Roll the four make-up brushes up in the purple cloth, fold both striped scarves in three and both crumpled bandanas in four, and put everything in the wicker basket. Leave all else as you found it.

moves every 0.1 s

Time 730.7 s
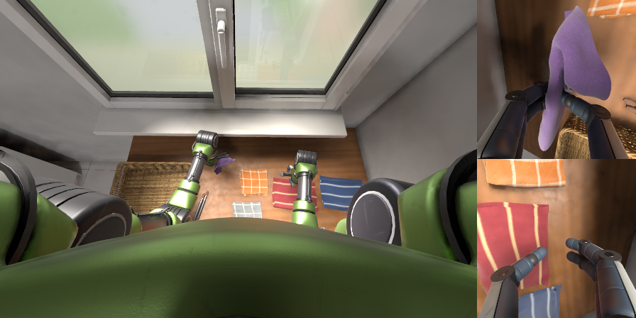C569 R571737321500596529501471596030t500476646i512522647m488523647e552656241 L467729344500594534500534406000t500505641i512494645m488493645e446656259 E500569

hold
hold
hold
hold
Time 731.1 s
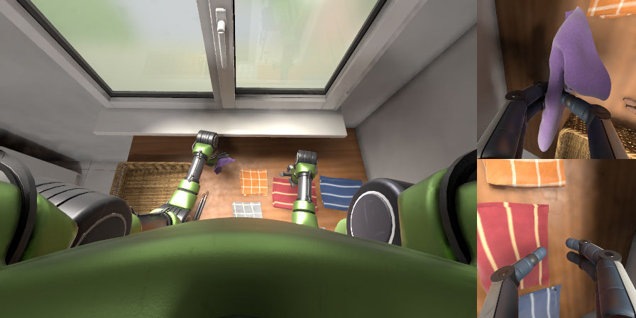C569 R571737321500596529501471596030t500476646i512522647m488523647e552656241 L467729344500594534500534406000t500505641i512494645m488493645e446656259 E500569

hold
Lt500507504i500497502m500497502
Lt500498500i500504499m500504499
Lt500488494i500512494m500512494
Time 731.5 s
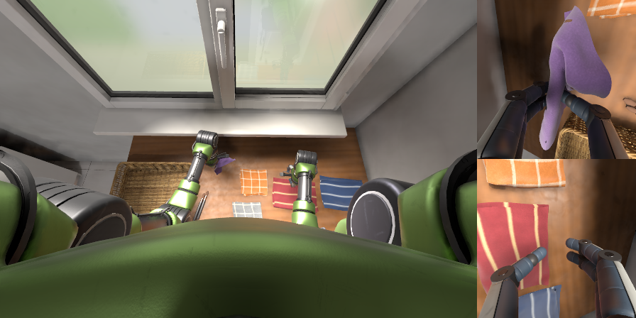C569 R571737321500596529501471596030t500476646i512522647m488523647e552656241 L467729344500594534500534406000t500507643i512494646m488492646e446656259 E500569

Lt500480488i500518491m500518491
hold
hold
Lt500482490
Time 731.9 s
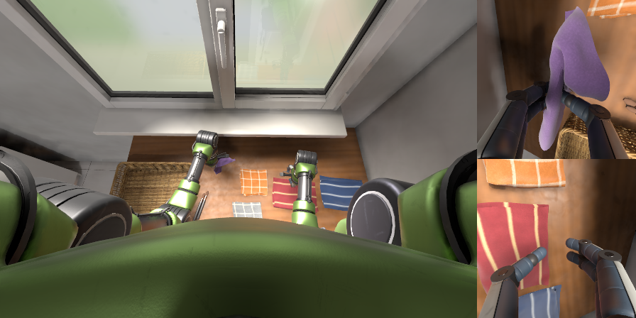C569 R571737321500596529501471596030t500476646i512522647m488523647e552656241 L467729344500594534500534406000t500505642i512495645m488494645e446656259 E500569

hold
hold
hold
hold
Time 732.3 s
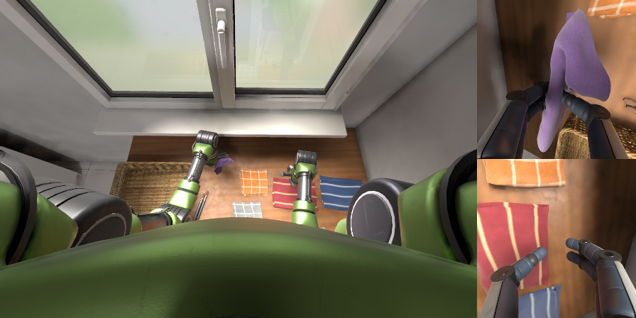C569 R571737321500596529501471596030t500476646i512522647m488523647e552656241 L467729344500594534500534406000t500505642i512495645m488494645e446656259 E500569

hold
hold
Lt500501501i500501500m500501500
Lt500492497i500508497m500508497
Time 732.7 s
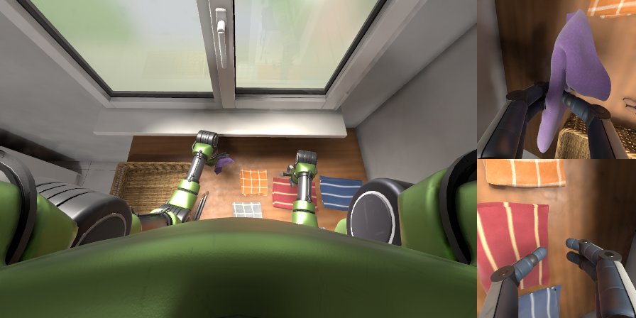C569 R571737321500596529501471596030t500476646i512522647m488523647e552656241 L467729344500594534500534406000t500506642i512495645m488493645e446656259 E500569

Lt500483490i500515492m500515492
Lt500481489i500517491m500517491
hold
hold
